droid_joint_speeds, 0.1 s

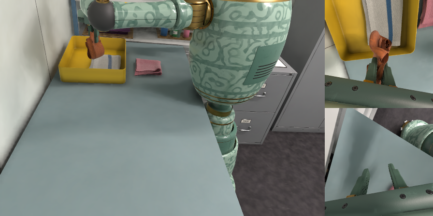R joints 83 19 -80 95 -143 117 114, 472 -44 935, 0 2 -100, -98 -19 0, 44. L joints 95 87 -84 108 -127 115 -66, 394 476 1002, -1 0 -100, -75 -66 1, 10. Torso joints 313. Base. Camera -596 862 1431, 62 -51 -60, -57 -81 11

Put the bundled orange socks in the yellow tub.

[0.00, 0.00, 0.00, 0.00, 0.00, 0.00, 0.00, 0.60, -0.03, -0.08, 0.00, -0.26, -0.09, -0.04, -1.34, 0.95, 0.000, 0.000, 0.000, 0.00]
